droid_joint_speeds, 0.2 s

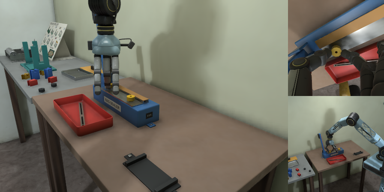R joints -34 45 -27 93 26 48 134, 756 199 98, 0 1 -100, -74 -67 0, 21, tips 0 -23 175, 30 105 172, 0 22 177, -30 105 171. Torso joints 531. Camera 171 -388 355, 76 54 -36, 58 -81 1

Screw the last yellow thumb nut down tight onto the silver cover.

[-0.24, 0.11, -0.37, -0.03, 0.33, 0.14, 1.40, 0.96, 0.000, 0.000, 0.000, 0.000, -0.024, 0.010, 0.000, 0.000, 0.000, 0.000, -0.016, 0.009, 0.001]
